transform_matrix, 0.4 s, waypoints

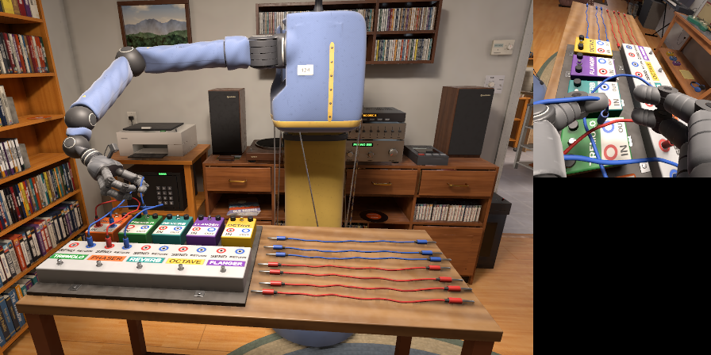R 680 -563 176, 25 84 -48, 96 -17 20, 28, tips 0 -28 163, 15 22 160, -15 23 160. Base. Camera 1541 -46 537, -94 -13 -33, -13 99 -1
matrix: -0.094 0.965 0.245 0.680 0.509 -0.165 0.845 -0.563 0.856 0.205 -0.476 0.176; gripper: 0.028; thumb: 0.000 -0.028 0.163; index: 0.015 0.022 0.160; middle: -0.015 0.023 0.160
base: 0.000 0.000 0.000

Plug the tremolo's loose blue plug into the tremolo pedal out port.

matrix: -0.378 0.905 0.195 0.677 0.579 0.066 0.813 -0.549 0.723 0.420 -0.549 0.279; gripper: 0.022; thumb: 0.000 -0.023 0.155; index: 0.015 0.021 0.160; middle: -0.015 0.022 0.160
base: 0.001 0.001 -0.005
